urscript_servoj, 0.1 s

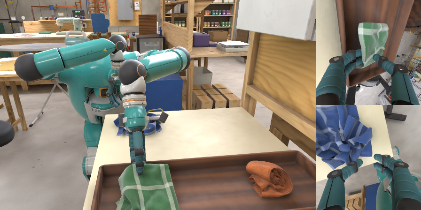R joints 134 29 -65 107 105 -99 -138, 352 86 867, 0 1 -100, -38 -92 -1, 25, tips 0 -22 145, 12 21 147, -12 20 146. L joints 133 47 -86 62 -97 70 45, 769 114 865, 50 -1 -86, 86 -2 50, 20, tips 0 20 145, 12 -17 146, -12 -18 146. Torso joints 271. Base. Camera 1220 83 1219, -91 16 -39, 18 98 -1
servoj([2.3465, 0.5041, -1.1274, 1.8602, 1.8243, -1.7239, -2.4093]) # right
rq_move(204) # right
set_thumb([0.000, -0.022, 0.145]) # right
set_index([0.012, 0.021, 0.147]) # right
set_middle([-0.012, 0.020, 0.146]) # right
servoj([2.3229, 0.8178, -1.4972, 1.0758, -1.6965, 1.2271, 0.7912]) # left
rq_move(214) # left
set_thumb([0.000, 0.020, 0.145]) # left
set_index([0.012, -0.017, 0.146]) # left
set_middle([-0.012, -0.018, 0.146]) # left
set_torso([0.271])
set_base([0.000, 0.000, 0.0000])

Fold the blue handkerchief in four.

rq_move(203) # right
set_thumb([0.000, -0.022, 0.146]) # right
rq_move(201) # left
set_thumb([0.000, 0.022, 0.145]) # left
set_index([0.012, -0.022, 0.147]) # left
set_middle([-0.012, -0.021, 0.146]) # left
set_base([0.000, 0.000, -0.0001])
